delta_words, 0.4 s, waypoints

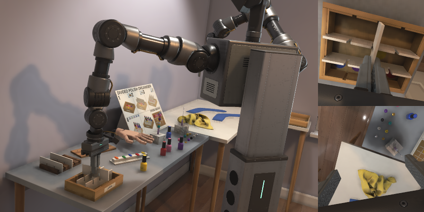R 320 241 1942, 0 100 0, -99 0 -10, 110. L -190 557 1204, 6 100 -3, -46 0 -89, 3. Base. Camera 628, 2 23 97, 99 -10 0

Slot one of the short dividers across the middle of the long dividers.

R right 0 L left 2 down 7 away 1 tipaway 0 close 3 B500500500
